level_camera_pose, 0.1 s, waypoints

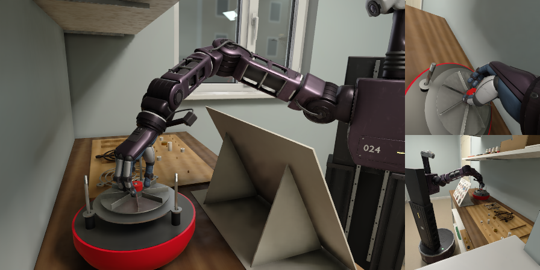R -123 237 490, 4 100 -3, -62 0 -78, 27, tips 12 18 105, 20 58 105, 5 58 105, -9 34 56, -18 32 50. Base. Camera 375, 1 25 97, 100 -2 0
R469559372504600497438500422027t500500500i500500500m500500500r500500500l500500500 B500500500

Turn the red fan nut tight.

R469559377505600497438500422025t501502499l501500499
